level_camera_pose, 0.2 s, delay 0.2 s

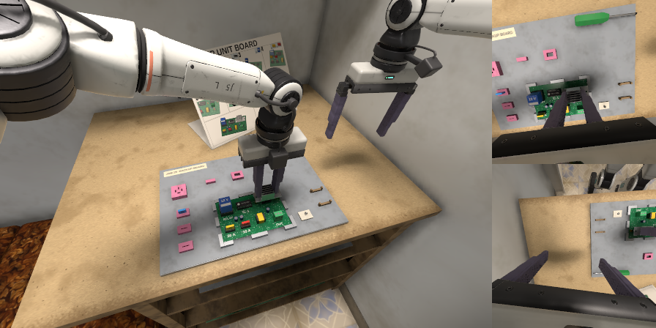R 284 335 439, 0 100 0, -100 0 -7, 128. L 51 424 321, 0 100 0, 96 0 27, 33. Base. Head -4 46. Camera 495, 0 72 69, 100 0 0
R571584360500600500400500493128 L513606330500600500596500527033 B500500500 E500500

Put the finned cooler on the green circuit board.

L513607330500600500596500528000
